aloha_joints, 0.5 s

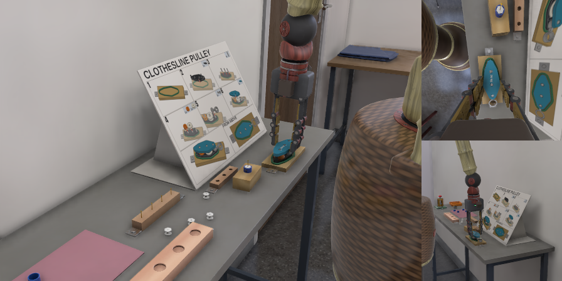R joints 5 8 50 108 6 13 -122, 421 -26 833, 3 2 -100, 93 37 4, 41. Torso joints 264. Camera -269 751 1264, 73 -57 -39, -61 -79 0
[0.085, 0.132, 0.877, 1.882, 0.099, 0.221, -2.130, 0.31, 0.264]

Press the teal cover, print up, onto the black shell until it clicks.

[0.086, 0.122, 0.878, 1.887, 0.112, 0.230, -2.144, 0.41, 0.263]
